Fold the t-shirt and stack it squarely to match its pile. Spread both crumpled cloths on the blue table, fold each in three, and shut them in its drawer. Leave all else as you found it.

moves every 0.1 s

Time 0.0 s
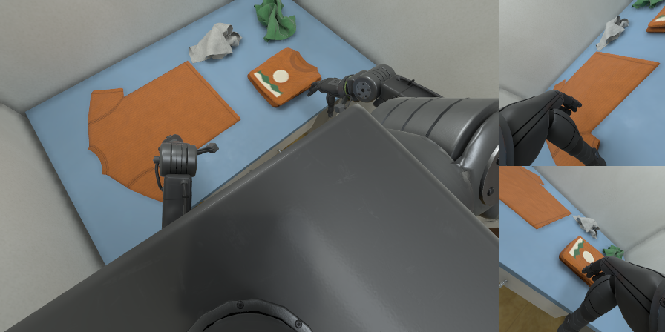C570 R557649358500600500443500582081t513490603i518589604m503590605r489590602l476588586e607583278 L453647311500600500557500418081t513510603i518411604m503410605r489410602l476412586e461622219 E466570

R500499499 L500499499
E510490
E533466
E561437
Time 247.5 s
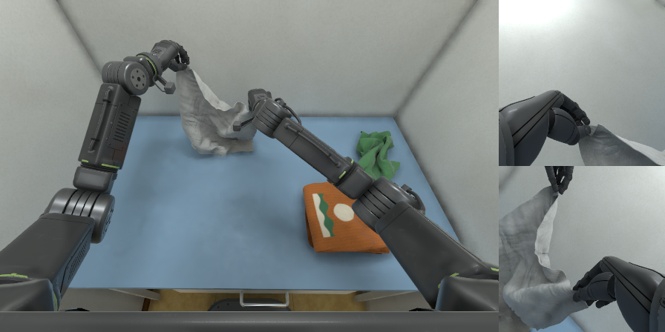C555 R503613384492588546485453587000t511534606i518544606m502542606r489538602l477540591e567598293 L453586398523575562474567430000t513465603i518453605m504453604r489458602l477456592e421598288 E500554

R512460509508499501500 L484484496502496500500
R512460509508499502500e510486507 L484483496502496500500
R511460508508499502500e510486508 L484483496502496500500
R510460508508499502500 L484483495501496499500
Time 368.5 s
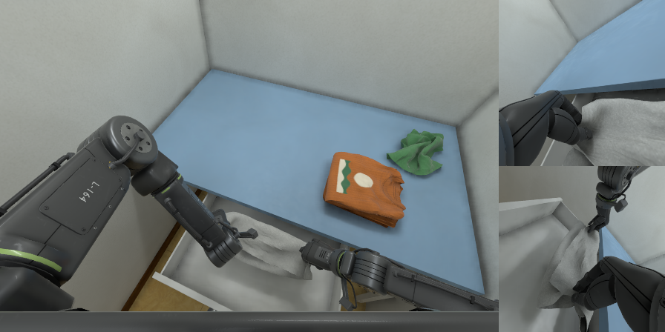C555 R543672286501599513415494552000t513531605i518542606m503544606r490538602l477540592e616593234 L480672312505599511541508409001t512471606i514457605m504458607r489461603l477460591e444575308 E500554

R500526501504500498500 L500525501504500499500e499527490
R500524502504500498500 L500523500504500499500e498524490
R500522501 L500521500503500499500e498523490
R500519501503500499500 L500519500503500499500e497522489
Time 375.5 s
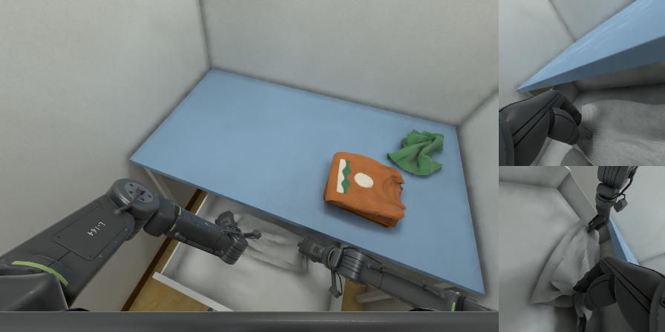C555 R547695297504598521415493552000t513531605i518542606m503544606r490538602l477540592e607605239 L484695322508598519542514410001t512471606i514457605m504458607r489461603l477460591e440600293 E500554

R499508500497499501500 L500508500497498501500e501509492
R499509499496498501500 L499509499496497501500e501509492
R498509498495498501500 L499509498496497501500e502509492
R498509497495498501500 L499509496496497501500e502509491
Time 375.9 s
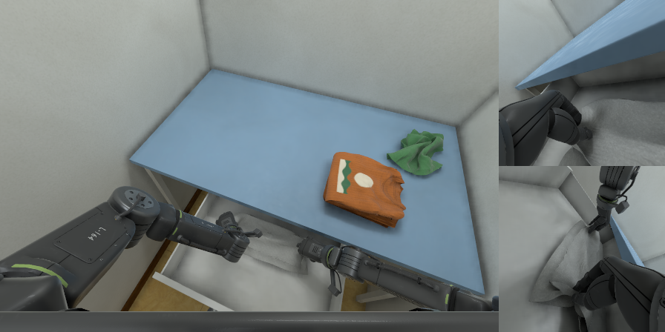C555 R547697297503598518414494551000t513531605i518542606m503544606r490538602l477540592e607605244 L484697322506599516543512411001t512471606i514457605m504458607r489461603l477460591e440603290 E500554

R498508496496499501500 L499508496496497501500e501508492
R498506496497499501500 L498507495496497501500e500508492
R498505496497499501500 L498505496497498501500e499508492
R498504496 L498504496498498501500e499507493
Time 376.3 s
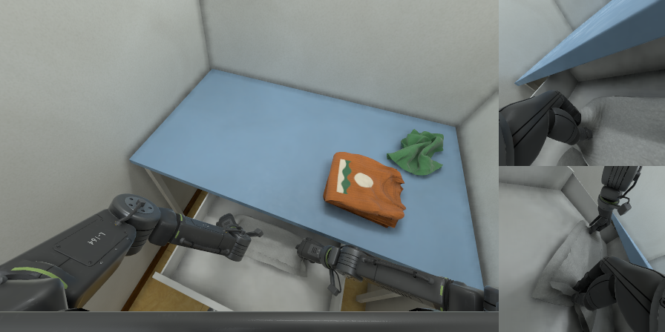C555 R546700296502599513413495550000t513531605i518542606m503544606r490538602l477540592e606604247 L484700321504599511546508412001t512471606i514457605m504458607r489461603l477460591e440606288 E500554

Le499505495
hold
hold
hold
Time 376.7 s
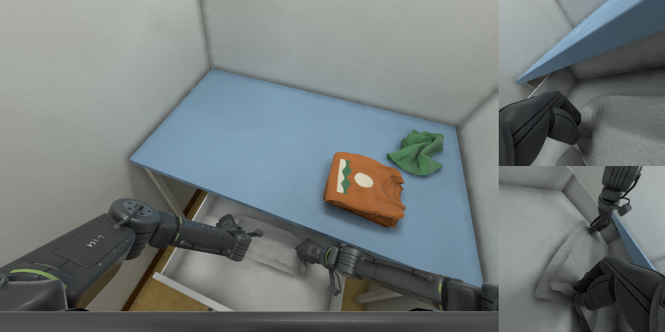C555 R546701295501599512413495550000t513531605i518542606m503544606r490538602l477540592e606604248 L484701321504599510547507412001t512471606i514457605m504458607r489461603l477460591e440607286 E500554

R501500498i499490496 L498500500i502511496r500501499
R502500498t501511496i499497499m500501499r499506501l498505501 L497500501t502487495i503505498m500500498r500495500l498495501e496502497
R504500497t500497499i499511501m500510500r499514501l498516501 L495500502t501501498i502495500m499489499r499486500l498485502e494503495
R504500497t499487500i499516500m500515500r500521501l500521500 L495499502t500511499i502482500m500480501r499478501l499479501e494503494
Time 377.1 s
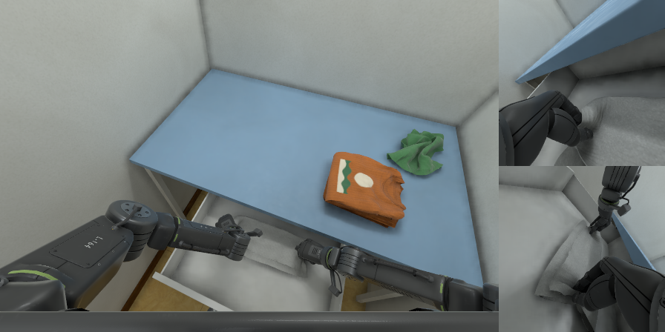C555 R547701295501599512413495550002t513532604i518544606m503547605r489543603l475545593e606604248 L483701321504599510547507412003t513472605i517457606m503456606r489456603l476455592e439608286 E500554

R504500497t500484500i499518499m500512500r500516500l501517500 L495499503t500512499i501480500m500484499r501485499l500484500e495502496
R504499497m500510500r501507499l501508499 L495499502t500511500m500489499r502493499l501492499
R504499497t500494500i500507499m500505500r500506499l501505499 L495500502t500505500i501493499r501496499l501495499
R504499497t500499500 L495500502
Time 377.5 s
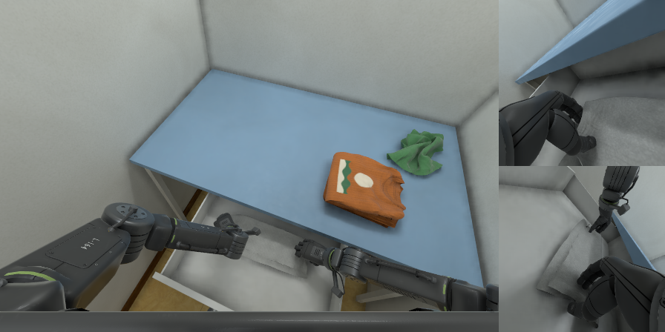C555 R549701294501599512413495550033t513516605i518562605m503562605r489560602l477562592e607603248 L482701322504599510547507412033t513483604i518438606m503439605r490440602l476438592e437608285 E500554

R504499497 L496500503
Rr500501500 L496499503
R502500498
L498499500
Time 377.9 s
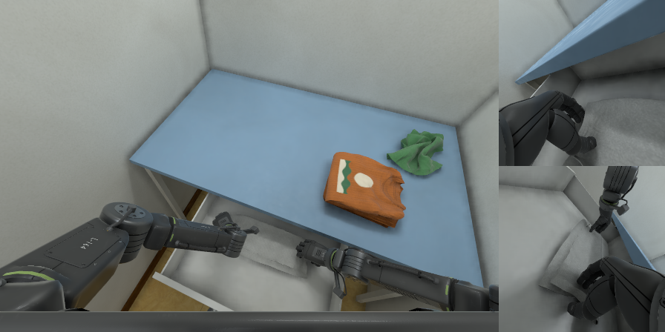C555 R550701294501599512413495550032t513517605i518562605m503562605r489562602l477564592e608603248 L481701323504599510547507412033t513484605i518438605m503438605r489438602l476437592e437608285 E500554

hold
R500499499
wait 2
R500499499 L498500500
R501499499 L497500500
R502500498 L496500501
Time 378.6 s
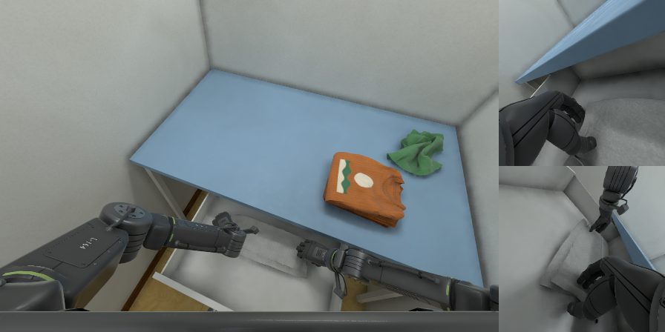C555 R550701294501599512413495550032t513517605i518562605m503562605r489562602l477564592e608603248 L480701323504599510547507412033t513484605i518438605m503438605r489438602l476437592e436608285 E500554

R503500498 L495499501
R504500497 L494499501
R505499497 L493499502
R506499497 L492499502
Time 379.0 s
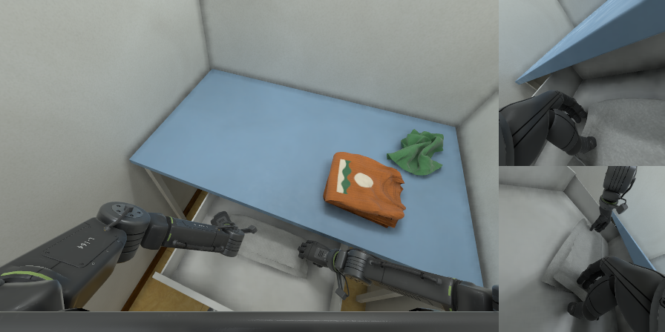C555 R551701293501599512413495550032t513517605i518562605m503562605r489562602l477564592e608602247 L479701324504599510547507412033t513484605i518438605m503438605r489438602l476437592e435608285 E500554

R506499497 L492499502
R506499497 L492499502
R506498497 L493499502
R505498497 L494499502
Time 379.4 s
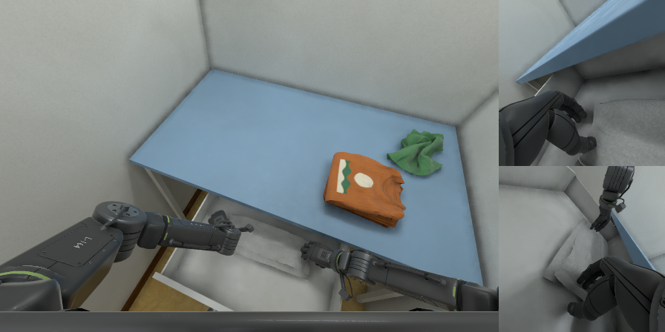C555 R553701292501599512413495550032t513517605i518562605m503562605r489562602l477564592e609601247 L476701325504599510547507412033t513484605i518438605m503438605r489438602l476437592e433607285 E500554

L495499501
R502498498499501500500 L497498500500502501500
R500497498499502501500 L498497499500503501500
R500495498498503501500 L498496498500505501500
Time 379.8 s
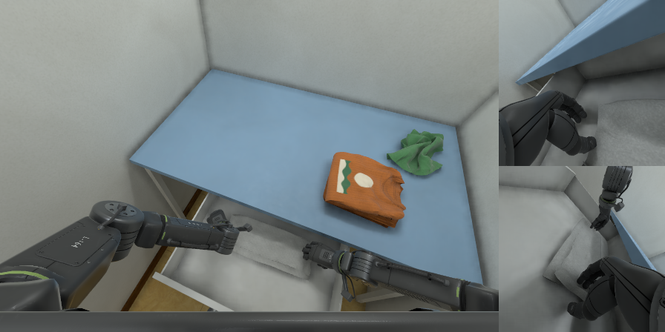C555 R555701292501599512414495550032t513517605i518562605m503562605r489562602l477564592e610600247 L475701325503599510547507412033t513484605i518438605m503438605r489438602l476437592e432607285 E500554

R499494498498503501500 L498494497500505501500
R498492497498504501500 L498492496499506502500
R497490496498504502500 L498490494499506502500e493492506
R497488495498504502500 L497489493500506502500e491491506
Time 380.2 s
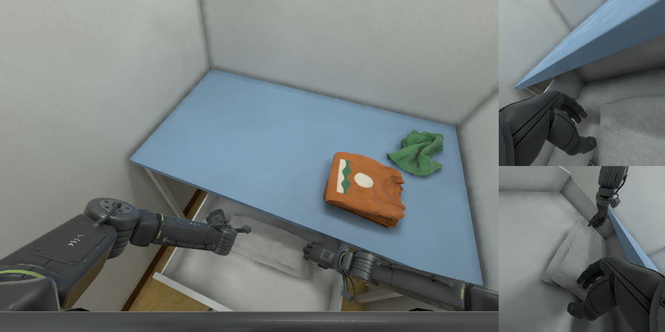C555 R554699291500600509415495553032t513517605i518562605m503562605r489562602l477564592e611599245 L475699324502600510541508409033t513484605i518438605m503438605r489438602l476437592e430605286 E500554

R497486494498504502500 L497487492500506502500
R497485493499504501500 L497485491500505502500
R496483492499504501500 L497483491499505501500
R496482492498504501500 L497482490500505501500
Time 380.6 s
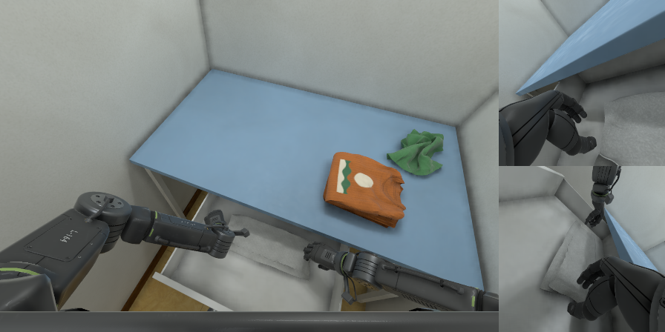C555 R553695290499600507418495557032t513517605i518562605m503562605r489562602l477564592e613598241 L474695322501600509535508407033t513484605i518438605m503438605r489438602l476437592e426602288 E500554

R495481492498503501500 L497481489500506501500
R495480492498503502500 L497481488500506502500
R495480492498503501500 L497480488499505502500
R495481492499503501500 L498481489499505502500e490489505
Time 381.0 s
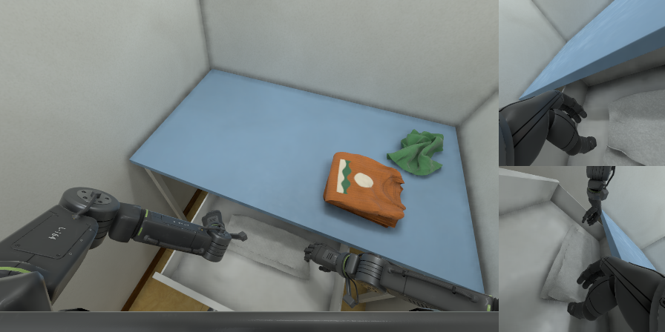C555 R552689287497600505420495560032t513517605i518562605m503562605r489562602l477564592e615595238 L473689319500600509529509405033t513484605i518438605m503438605r489438602l476437592e422599289 E500554

R495483493499503501500 L498483489500504501500e491490505
R495485493499503501500 L498485491500504501500
R496487494 L498487491500503501500
R496489495499502501500 L499489493
